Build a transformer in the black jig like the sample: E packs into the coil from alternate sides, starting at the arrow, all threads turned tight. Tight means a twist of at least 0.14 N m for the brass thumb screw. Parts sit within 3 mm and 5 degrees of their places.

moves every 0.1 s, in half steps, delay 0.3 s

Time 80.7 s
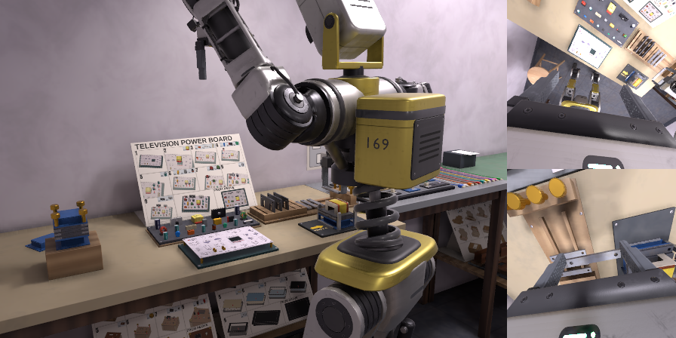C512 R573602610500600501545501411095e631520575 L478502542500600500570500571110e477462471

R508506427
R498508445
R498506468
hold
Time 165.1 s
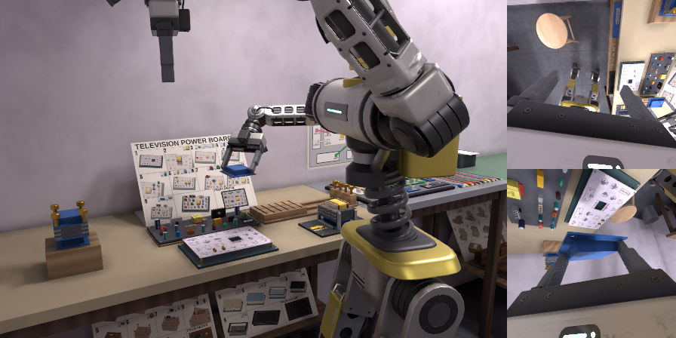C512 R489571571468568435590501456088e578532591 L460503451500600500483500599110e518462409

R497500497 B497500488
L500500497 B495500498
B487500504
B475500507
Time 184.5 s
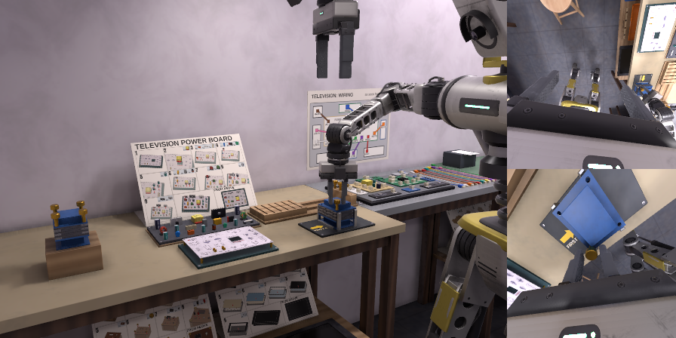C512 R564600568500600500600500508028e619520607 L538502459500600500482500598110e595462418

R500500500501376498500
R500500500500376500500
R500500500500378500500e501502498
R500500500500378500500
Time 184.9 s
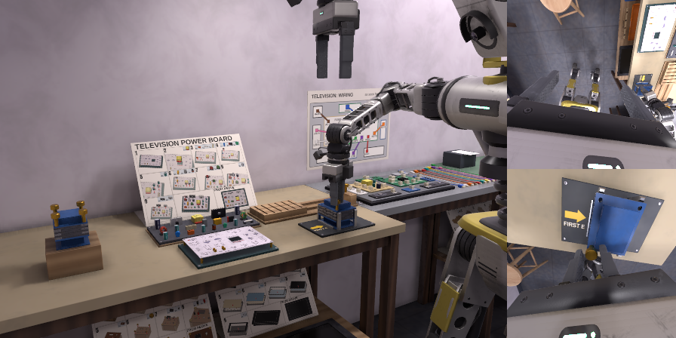C512 R564600568500600501555500583028e619520607 L538502459500600500482500598110e595462418

R500500500500404500500
R500500500500450500500
hold
hold
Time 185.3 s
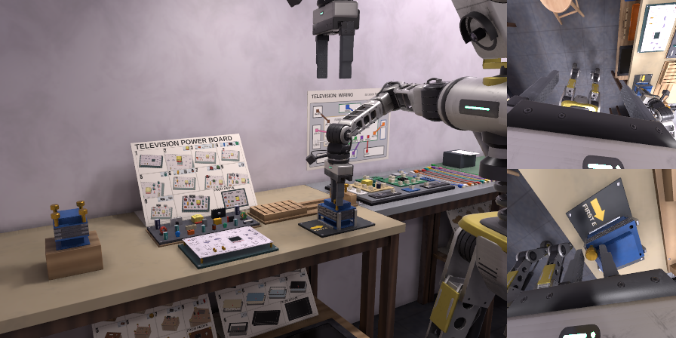C512 R564600568500600500471500596028e619520607 L538502459500600500482500598110e595463418

hold
R500500500500500500482
hold
hold
hold
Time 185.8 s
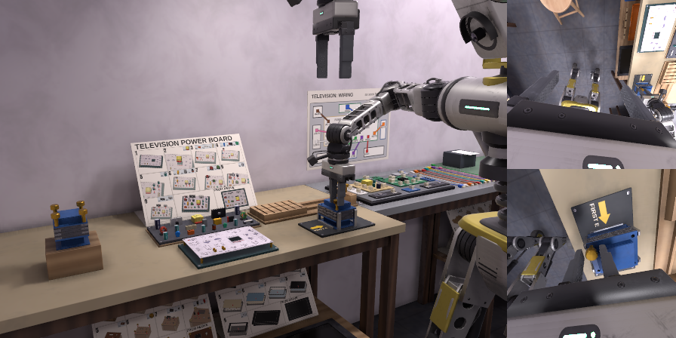C512 R564600568500600500459500591028e619519607 L538502459500600500482500598110e595462418

R500500500500528500500
R500500500500576500500
R500500500500610500500e503506500 Le500498500
R500500500500622500500
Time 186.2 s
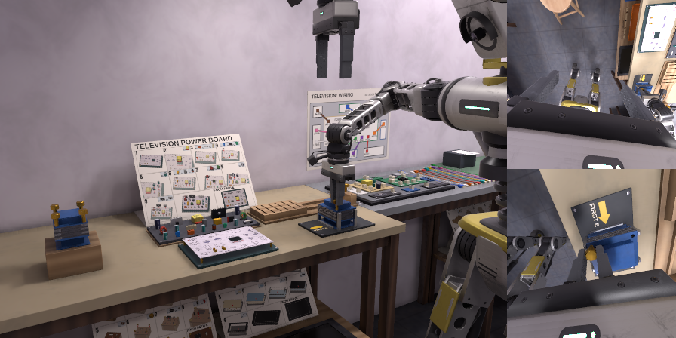C512 R564600568500600500459500591018e619519607 L538502459500600500482500598110e595462418

R500500500500624500500
R500500500500622500500
R500500500500622500500
R500500500500624500500e503506500 Le500498500
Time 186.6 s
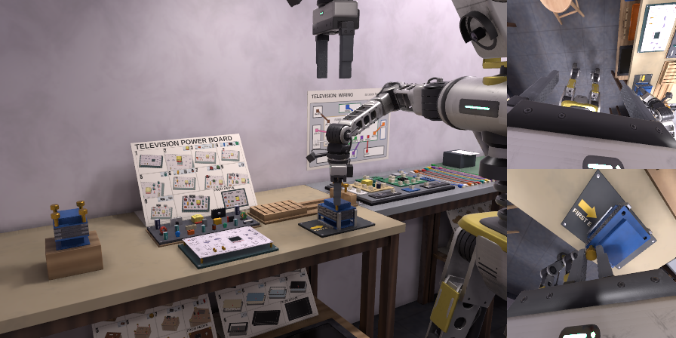C512 R564600568500600500526500596018e619520607 L538502459500600500482500598110e595462418

R500500500499624502500
R500500500499624502500
R500500500500624500500
R500500500500624500500
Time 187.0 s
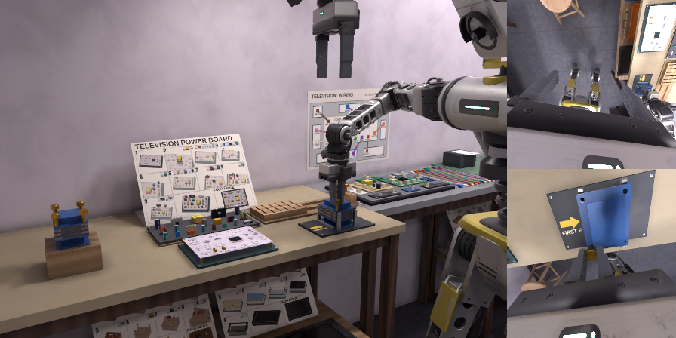C512 R564600568500600500592500540018e619520607 L538502459500600500482500598110e595462418

R500500500500624500500e501504498
R500500500500624500500
R500500500502624501500
R500500500502624501500
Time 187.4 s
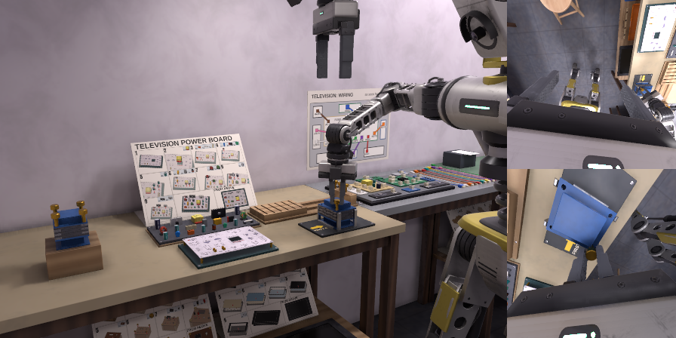C512 R564600568500600500588500453018e619520607 L538502459500600500482500598110e595462418

R500500500500624500500e503506500 Le500498500
R500500500500624500500
R500500500500622500500
R500500500500622500500
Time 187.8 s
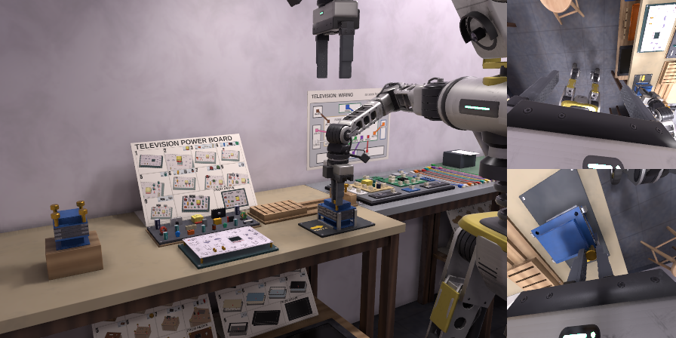C512 R564600568500600500517500402018e619520607 L538502459500600500482500598110e595462418

R500500500500624500500
R500500500500624500500e504506498
R500498500500624500500
R500498500502624501500
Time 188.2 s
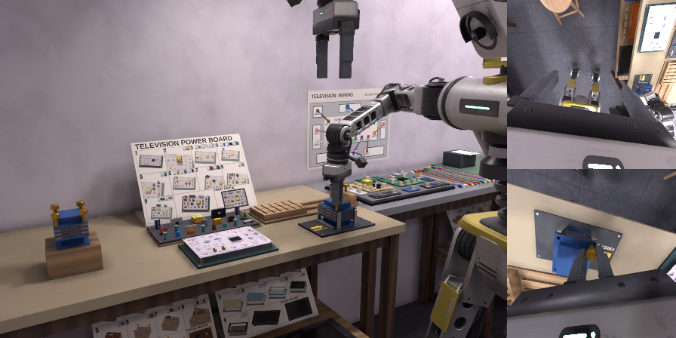C512 R564600568500600500434500425018e619521607 L538502459500600500482500598110e595462418

R500498500502624501500
R500498500500624500500e504504498
R500498500500596500500
R500498500500548500500
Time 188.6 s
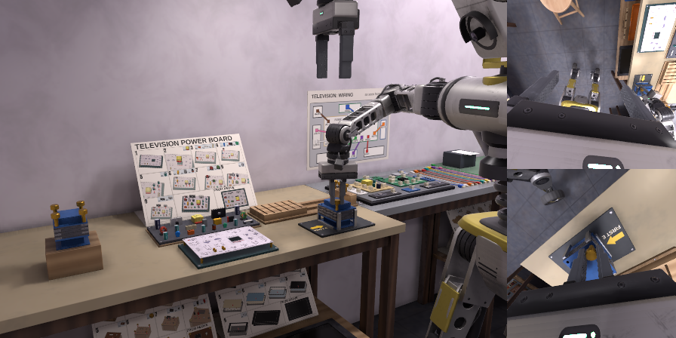C512 R564600568500600500400500505018e620522607 L538502459500600500482500598110e595462418

R500498500500514500500
hold
hold
R500498500500500500510
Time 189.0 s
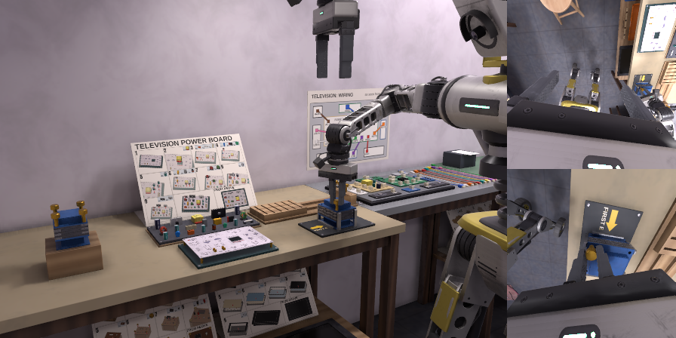C512 R564600568500600500424500565018e620522607 L538502459500600500482500598110e595462418

hold
hold
hold
R500502500500472500500
